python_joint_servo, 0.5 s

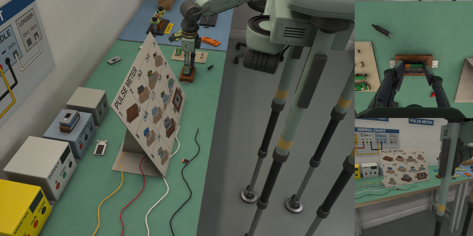R joints 104 108 -91 135 -78 77 30, 504 -198 810, 1 0 -100, 0 100 0, 50. Torso joints 602. Base. Camera 330 922 1550, 14 -72 -68, -98 -20 1
arm.servo_j([1.809, 1.876, -1.584, 2.353, -1.366, 1.346, 0.524])
arm.gripper.move(0.050)
torso.move(0.602)
base.move(0.000, 0.000, 0.000)

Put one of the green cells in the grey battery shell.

arm.servo_j([1.813, 1.884, -1.565, 2.350, -1.347, 1.355, 0.518])
